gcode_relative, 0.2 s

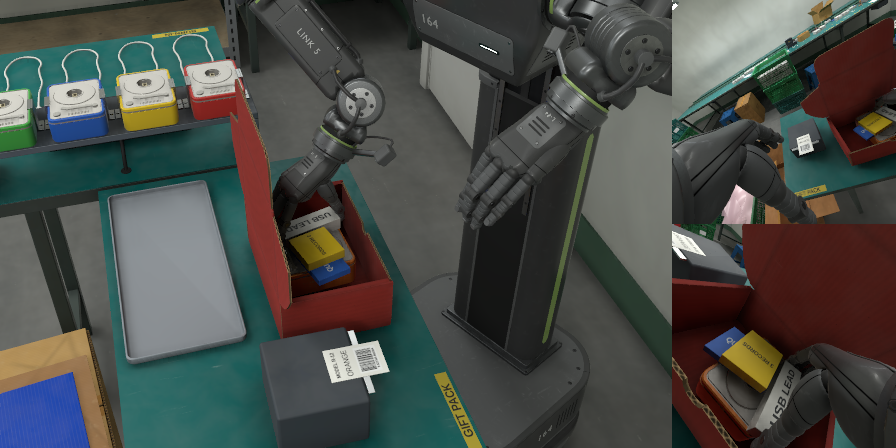R 428 -1 58, 3 5 -100, 98 -21 2, 81, tips 13 -14 101, 18 91 104, 4 88 105, -11 81 102, -23 82 89. L 398 301 283, -3 -18 -98, -98 17 0, 81, tips 13 10 103, 18 -89 104, 3 -90 105, -11 -90 102, -24 -88 86. Base. Camera 1009 725 852, -50 -57 -65, -75 66 -1

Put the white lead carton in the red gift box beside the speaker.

T1 G91 G1 X-0.5 Y0.1 Z15.8
T1 M100 (thumb) 0.1 -1.0 -0.7
T1 M100 (index) 0.1 1.8 -0.6
T1 M100 (middle) 0.2 2.0 0.0
T1 M100 (ring) 0.0 2.4 0.0
T1 M100 (little) 0.4 1.4 -0.6
T2 G91 G1 X0.3 Y0.0 Z-0.1
